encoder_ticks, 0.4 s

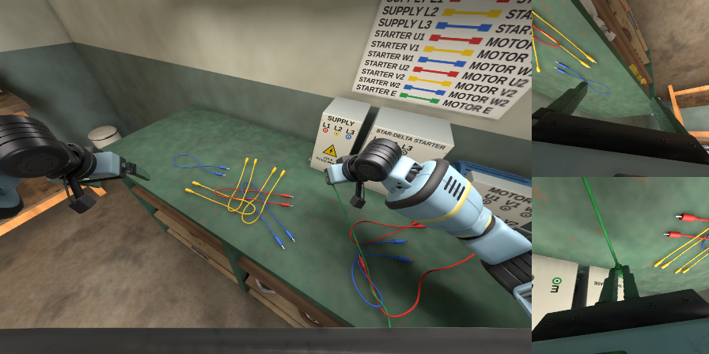R joints 74 42 -51 109 45 -83 40, 577 -216 922, 52 11 -85, -20 98 0, 10. L joints 78 71 -46 123 60 -89 57, 498 380 1008, 49 10 -86, -21 98 0, 110. Torso joints 435. Base. Head 0 46. Camera 179 0 1347, 70 0 -72, 0 -100 0
2891,2531,1468,3290,2562,1105,2499,10,2937,2852,1527,3453,2736,1040,2698,110,435,0,0,2048,2048,2570

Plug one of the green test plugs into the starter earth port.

2987,2436,1461,3247,2540,1038,2544,0,2937,2852,1527,3452,2737,1041,2697,110,435,0,0,2048,2048,2570
